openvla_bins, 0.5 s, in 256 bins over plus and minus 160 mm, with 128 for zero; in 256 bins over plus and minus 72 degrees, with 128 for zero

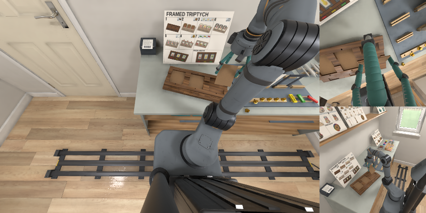R 388 -213 620, 7 38 92, 97 -25 4, 105. Base. Camera 565, 0 -47 -89

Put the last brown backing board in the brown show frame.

118 147 145 120 130 130 203 128 128 128
